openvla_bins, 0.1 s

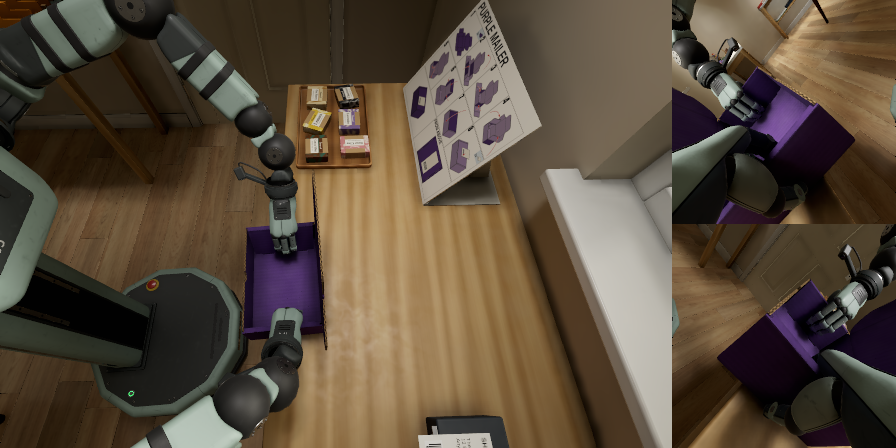R -98 216 661, 2 45 89, -2 -89 45, 5, tips 11 28 104, 17 44 103, 4 47 103, -10 48 101. L -119 32 740, -1 47 88, -9 -88 47, 25, tips 13 -23 103, 18 -60 105, 4 -62 104, -11 -60 102. Base. Camera 1476, 0 -48 -88

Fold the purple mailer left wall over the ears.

128 128 128 128 128 128 2 128 128 128 128 128 128 128 128 128 128 128 128 128 127 128 126 128 128 22 128 127 128 128 129 127 128 129 128 128 128 128 128 128 128
